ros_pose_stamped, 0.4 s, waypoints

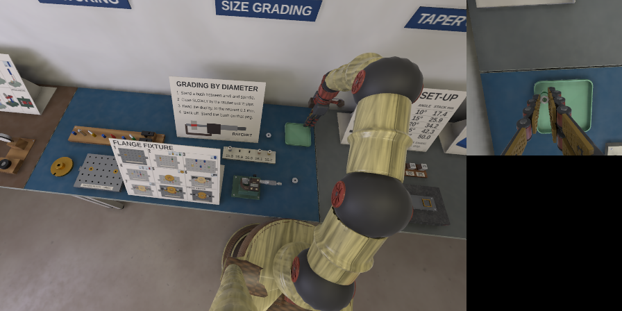R 700 1 65, 0 1 -100, -99 -16 0, 14. Camera 40 208 941, 40 11 -91, 27 -96 0
pose: {position: {x: 0.6996, y: 0.0008, z: 0.0648}, orientation: {x: -0.761, y: 0.649, z: 0.003, w: 0.003}}
gripper: {position: 0.0143}

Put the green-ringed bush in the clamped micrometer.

pose: {position: {x: 0.6550, y: 0.0273, z: 0.1204}, orientation: {x: -0.761, y: 0.648, z: 0.012, w: -0.005}}
gripper: {position: 0.0003}
